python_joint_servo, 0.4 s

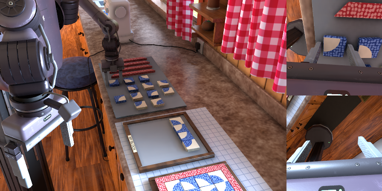R joints -22 140 24 101 -71 43 130, 468 -335 361, 0 0 -100, 0 -100 0, 110. L joints 74 132 -123 122 -45 -12 21, 92 485 28, 0 0 -100, 78 63 0, 60. Torso joints 908. Base. Camera 826 -625 762, -39 76 -53, 90 44 -2
right.servo_j([-0.390, 2.448, 0.426, 1.767, -1.240, 0.745, 2.266])
right.gripper.move(0.110)
left.servo_j([1.291, 2.311, -2.149, 2.135, -0.785, -0.216, 0.358])
left.gripper.move(0.060)
torso.move(0.908)
base.move(0.000, 0.000, 0.000)

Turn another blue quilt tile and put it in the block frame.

left.servo_j([1.288, 2.315, -2.145, 2.139, -0.787, -0.215, 0.358])
left.gripper.move(0.044)
